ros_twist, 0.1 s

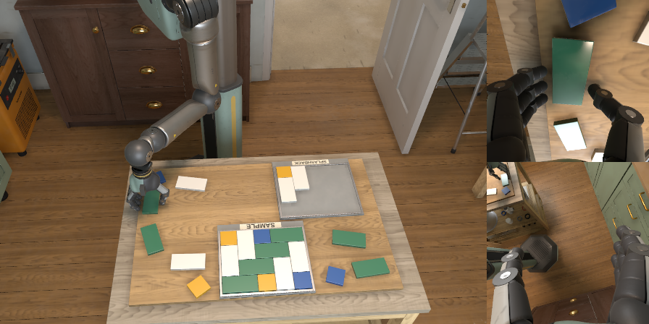R 317 -376 1332, 40 46 -80, 74 -67 -1, 126, tips 0 -75 145, 23 74 147, 0 74 147, -23 74 147. L 378 406 875, 1 -1 -100, -86 51 -1, 58, tips 0 39 145, 23 -37 147, 0 -37 147, -23 -37 147. Base. Camera 596 1315 2063, -36 -56 -75, -84 54 0

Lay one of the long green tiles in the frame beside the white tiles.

right_twist: {linear: {x: 0.000, y: 0.000, z: 0.000}, angular: {x: 0.00, y: 0.00, z: 0.00}}
right_gripper: {position: 0.126}
right_thumb: {thumb_x: 0.000, thumb_y: 0.000, thumb_z: 0.000}
right_index: {index_x: 0.000, index_y: 0.000, index_z: 0.000}
right_middle: {middle_x: 0.000, middle_y: 0.000, middle_z: 0.000}
right_ring: {ring_x: 0.000, ring_y: 0.000, ring_z: 0.000}
left_twist: {linear: {x: -0.001, y: 0.001, z: -0.011}, angular: {x: 0.00, y: 0.00, z: 0.00}}
left_gripper: {position: 0.054}
left_thumb: {thumb_x: 0.000, thumb_y: -0.010, thumb_z: 0.000}
left_index: {index_x: 0.000, index_y: -0.010, index_z: 0.000}
left_middle: {middle_x: 0.000, middle_y: -0.010, middle_z: 0.000}
left_ring: {ring_x: 0.000, ring_y: -0.010, ring_z: 0.000}
cmd_vel: {linear: {x: 0.000, y: 0.000}, angular: {z: 0.00}}
